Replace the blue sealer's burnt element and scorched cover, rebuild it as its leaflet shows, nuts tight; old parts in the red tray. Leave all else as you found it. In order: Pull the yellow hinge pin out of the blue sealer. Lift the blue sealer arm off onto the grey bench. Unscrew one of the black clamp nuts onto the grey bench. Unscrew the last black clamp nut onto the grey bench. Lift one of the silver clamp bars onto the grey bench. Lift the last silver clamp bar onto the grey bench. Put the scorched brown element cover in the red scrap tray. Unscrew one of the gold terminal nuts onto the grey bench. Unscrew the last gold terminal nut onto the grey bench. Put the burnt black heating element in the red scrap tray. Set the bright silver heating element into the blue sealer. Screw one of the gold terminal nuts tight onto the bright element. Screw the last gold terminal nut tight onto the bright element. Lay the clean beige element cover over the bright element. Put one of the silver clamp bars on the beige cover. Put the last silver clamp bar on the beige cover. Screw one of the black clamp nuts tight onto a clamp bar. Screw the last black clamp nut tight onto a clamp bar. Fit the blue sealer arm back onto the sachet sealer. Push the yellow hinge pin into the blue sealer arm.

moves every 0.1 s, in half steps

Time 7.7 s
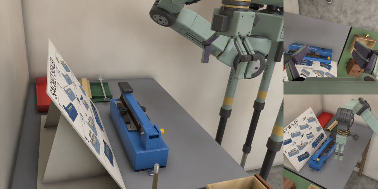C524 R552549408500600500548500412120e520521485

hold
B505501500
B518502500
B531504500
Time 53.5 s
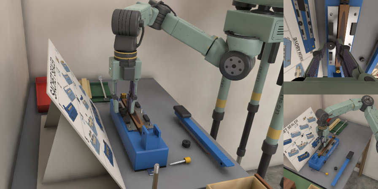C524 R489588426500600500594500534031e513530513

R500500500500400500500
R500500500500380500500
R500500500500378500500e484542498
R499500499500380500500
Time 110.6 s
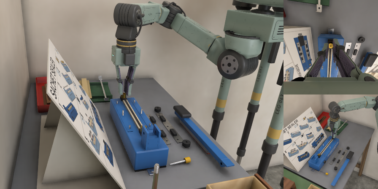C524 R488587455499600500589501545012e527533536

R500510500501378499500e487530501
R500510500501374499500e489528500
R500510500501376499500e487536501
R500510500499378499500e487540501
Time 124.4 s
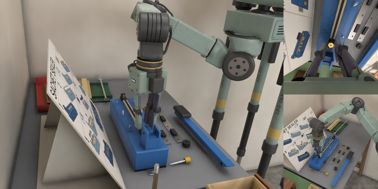C524 R505586402500600500584500554024e507528492

hold
hold
hold
R500500500500500500488
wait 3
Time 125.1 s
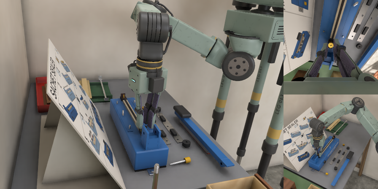C524 R505586402500600500584500554015e507528492

hold
hold
R500504500
R500512500
R500518500501482499500
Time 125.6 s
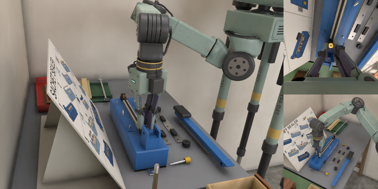C524 R505587402500600500584501554012e506529492

R500514500501436499500
R500514500500398500500
R500514500500382500500
R501514501501378499500e484548498
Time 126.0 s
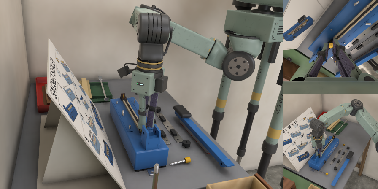C524 R505587402499600499546501589012e504534492

R500514500501378499500e485550495
R500514500501376499500
R501514501501376499500
R500514500501376499500e497510500
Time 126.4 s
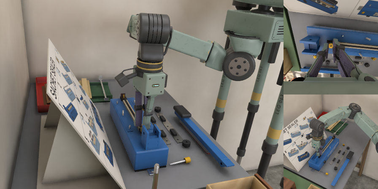C524 R505587402499600500450500586012e502542491

R500514500501378499500e498506504
R499514501500378500500e497514503
R499514501501376499500e500502503
R499514501501378499500e500502503
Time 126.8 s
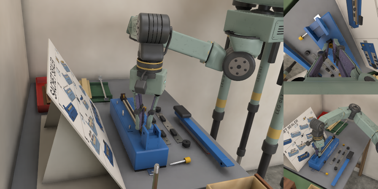C524 R505587402500600499401500516012e502542491

R499514501501376499500e499506501
R499514501500376500500e500502503
R500514500500380500500e499508501
R500514500500380500500e500502500
